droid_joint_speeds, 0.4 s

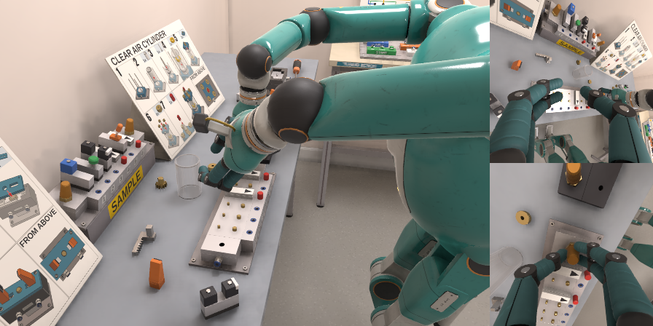R joints 96 22 -73 79 84 -89 -124, 466 59 917, 3 -1 -100, -94 -34 -2, 9, tips 0 -13 145, 12 12 146, -12 13 146. L joints 43 119 -41 115 -32 31 -87, 463 361 1088, 59 -49 -65, -2 -81 59, 26, tips 0 22 145, 12 -21 146, -12 -20 146. Torso joints 472. Base. Camera 292 911 1438, 18 -83 -53, -98 -21 0

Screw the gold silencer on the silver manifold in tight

[-0.07, -0.02, 0.10, 0.00, -0.09, -0.08, 1.90, 1.00, 0.000, 0.009, -0.006, 0.000, -0.008, -0.005, 0.000, -0.006, -0.004, 0.00, 0.00, 0.00, 0.00, 0.00, 0.00, 0.00, 0.80, 0.000, 0.000, 0.000, 0.000, 0.000, 0.000, 0.000, 0.000, 0.000, 0.000, 0.000, 0.000, 0.000]
